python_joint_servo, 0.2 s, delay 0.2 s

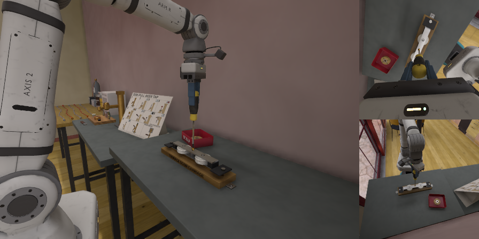R joints -16 7 94 -1 78 -115, 502 128 1087, 1 -1 -100, -75 -66 0, 30. Torso joints 382. Camera 220 -402 1170, 39 89 -24, 92 -40 0
arm.servo_j([-0.287, 0.128, 1.637, -0.010, 1.370, -2.009])
arm.gripper.move(0.030)
torso.move(0.382)

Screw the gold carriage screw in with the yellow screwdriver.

arm.servo_j([-0.287, 0.132, 1.651, -0.010, 1.355, -1.613])
arm.gripper.move(0.021)
